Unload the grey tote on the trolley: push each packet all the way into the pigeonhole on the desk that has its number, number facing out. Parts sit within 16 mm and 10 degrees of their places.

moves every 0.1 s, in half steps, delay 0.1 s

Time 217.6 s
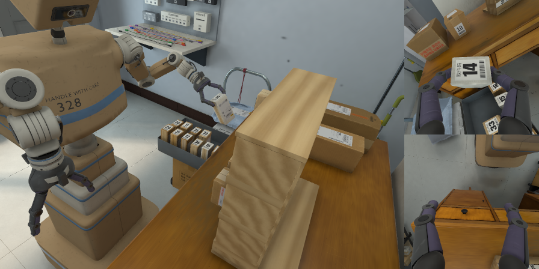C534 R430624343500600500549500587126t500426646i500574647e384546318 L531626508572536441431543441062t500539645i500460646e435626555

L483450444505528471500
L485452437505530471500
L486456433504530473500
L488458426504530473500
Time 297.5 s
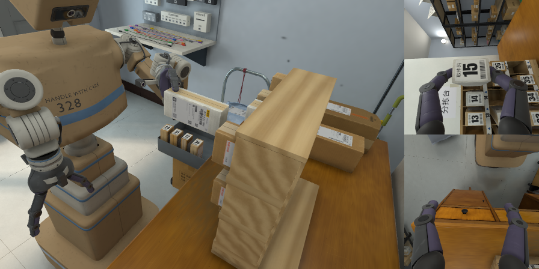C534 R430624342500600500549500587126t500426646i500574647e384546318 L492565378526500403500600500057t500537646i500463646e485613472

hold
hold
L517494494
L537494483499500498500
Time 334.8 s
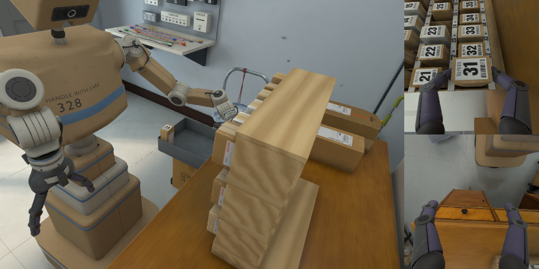C534 R430624343500600500549500587126t500426646i500574647e384546318 L555622418526499403501600500061t500539646i500461646e486622508

L532498483t500501500i500499500
L516496490t500503500i500497500
Lt500504500i500495500
Lt500506500i500493500
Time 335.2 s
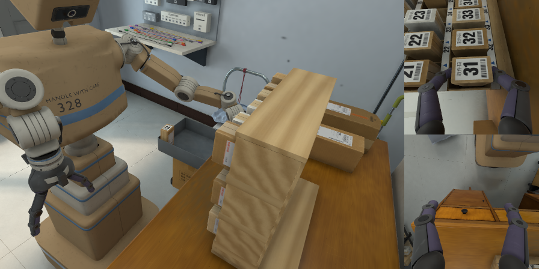C534 R430624343500600500549500587126t500426646i500574647e384546318 L563623413526499403501600500067t500543646i500459647e493613501

L494496502t500506500
L484498508t500503500i500497500
L468496519
L450492534499500503500t500499500
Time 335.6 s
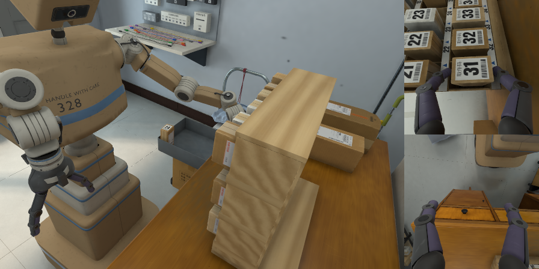C534 R430624343500600500549500587126t500426646i500574647e384546318 L563623413526500404501600500079t500549646i500453647e492614502

L439486550497498505500
L441482575494494515500
L448480596491488524500i500501500
L456484606489484531500t500495500i500508500
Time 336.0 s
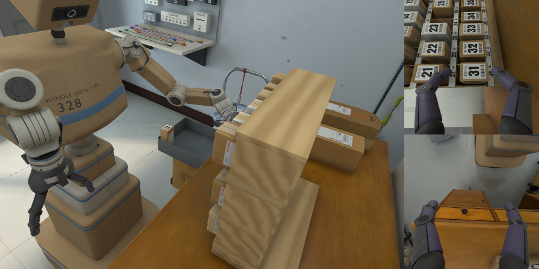C534 R430624343500600500549500587126t500426646i500574647e384546318 L551620426530501405494600499078t500548646i500453647e478629516

L461494604488484534500t500498500i500502500e433534552
L466504598489484535500t500493500i500510499
L467512596489482535500t500501500i500498500
L466520594489480535500
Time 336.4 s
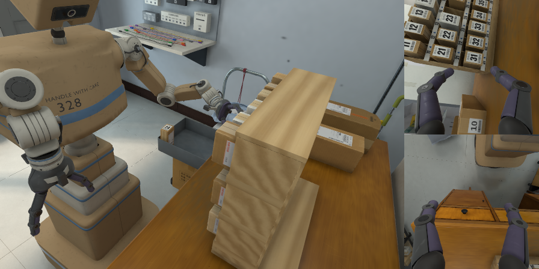C534 R430624343500600500549500587126t500426646i500574647e384546318 L545620445540502408474596491070t500544646i500458647e467634525

L463526591489480535500
L462534587490482533500
L461542585490482533500
L456548582490480533500
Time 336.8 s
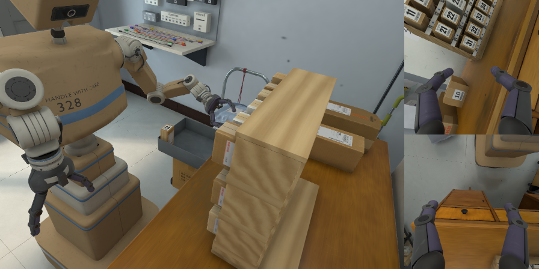C534 R430624343500600500549500587126t500426646i500574647e384546318 L537627466553509415451585478074t500546646i500456647e448638536

L452554584491478535500
L450556582493478534500
L447558581492478532500e418498509
L444558583492476532500e417496505
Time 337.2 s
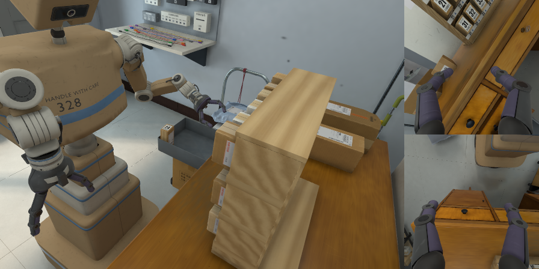C534 R430624343500600500549500587126t500426646i500574647e384546318 L529637481561517423438571467074t500546646i500455647e434638539

L440558579494476534500e419490504
L438558578496476533500
L433558578494476532500
L431554572494476532500
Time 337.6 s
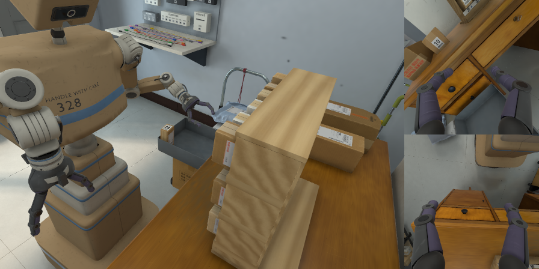C534 R430624343500600500549500587126t500426646i500574647e384546318 L515651500569531434430552451074t500546646i500455647e412635540

L429552571494476534500
L428548567496476531500
L424546564496474531500
L425544559496474531500
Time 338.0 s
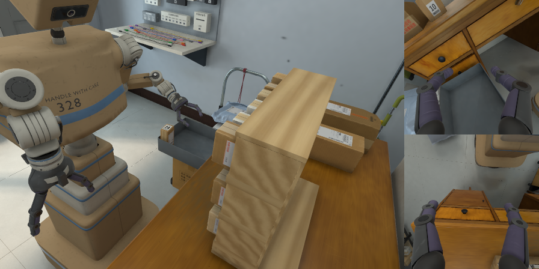C534 R430624343500600500549500587126t500426646i500574647e384546318 L503661513571543443429536439074t500546646i500455647e401631540

L423542560496474531500
L422540556496476531500
L420540557496476531500
L419540555494476532500e463474489
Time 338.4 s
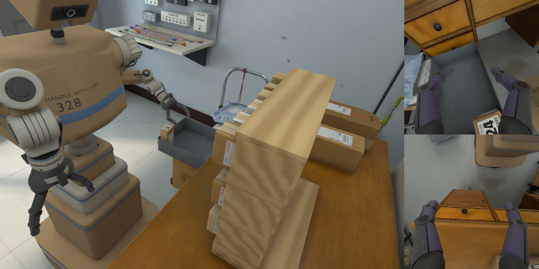C534 R430624343500600500549500587126t500426646i500574647e384546318 L487670526569556455436519426074t500546646i500455647e390624538

L424536551496476531500
L436528543496480527500
L448520534498486520500
L470510518499492511500
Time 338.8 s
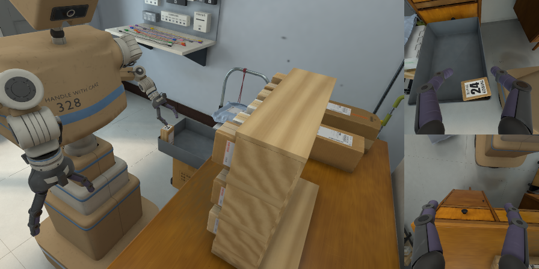C534 R430624343500600500549500587126t500426646i500574647e384546318 L472678536563569463447503415074t500546646i500455647e383619536

L488504508
L496500501
hold
hold
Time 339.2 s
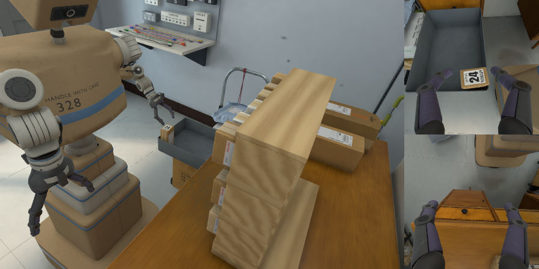C534 R430624343500600500549500587126t500426646i500574647e384546318 L468680539560572465450501414074t500546646i500455647e382617536

hold
L497514499500498500500t500503500i500497500
L496530499500494500500
L495546497500492500500i500497500
L495550497500490500500
